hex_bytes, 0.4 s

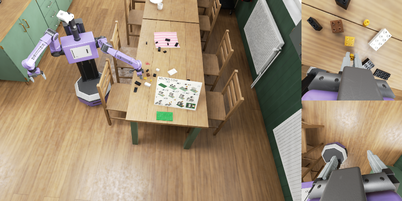R -994 1472 1175, 0 100 0, -94 0 -35, 94. L -38 1641 1369, 20 98 2, 6 1 -100, 14. Base. Camera 2431, 3 84 55, 100 -4 0

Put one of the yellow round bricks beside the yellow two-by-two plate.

8008008008008008000007CE8238A6800800800FFF800800800
